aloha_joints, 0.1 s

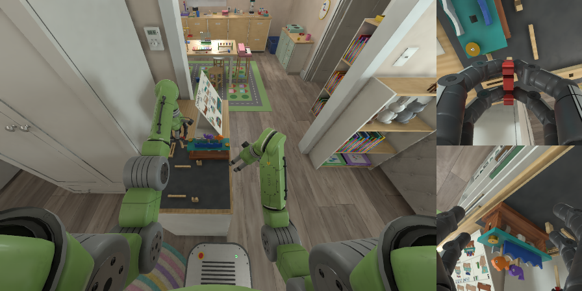R joints -6 -14 48 99 136 142 1, 505 -108 163, 34 24 -91, -71 70 -8, 100, tips 18 -58 147, 18 58 147, -18 58 147, -18 -58 147. L joints 1 18 77 15 55 -142 38, 605 197 199, -1 1 -100, -96 29 2, 5, tips 18 9 146, 18 -12 146, -18 -11 145, -18 10 145. Torso joints 729. Base. Camera 121 -9 750, 62 2 -78, 2 -100 -1
[0.013, 0.320, 1.337, 0.254, 0.965, -2.473, 0.657, 0.04, 0.018, 0.009, 0.146, 0.018, -0.012, 0.146, -0.018, -0.011, 0.145, -0.018, 0.010, 0.145, -0.112, -0.250, 0.844, 1.727, 2.382, 2.483, 0.014, 0.79, 0.018, -0.058, 0.147, 0.018, 0.058, 0.147, -0.018, 0.058, 0.147, -0.018, -0.058, 0.147, 0.729, 0.000, 0.000, 0.000]

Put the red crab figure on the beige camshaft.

[-0.052, 0.501, 1.183, 0.228, 0.947, -2.443, 0.953, 0.00, 0.018, -0.019, 0.128, 0.018, 0.027, 0.119, -0.018, 0.028, 0.118, -0.018, -0.027, 0.119, -0.111, -0.253, 0.858, 1.724, 2.372, 2.498, 0.003, 0.80, 0.018, -0.057, 0.147, 0.018, 0.059, 0.147, -0.018, 0.058, 0.147, -0.018, -0.058, 0.147, 0.726, 0.000, 0.000, 0.000]
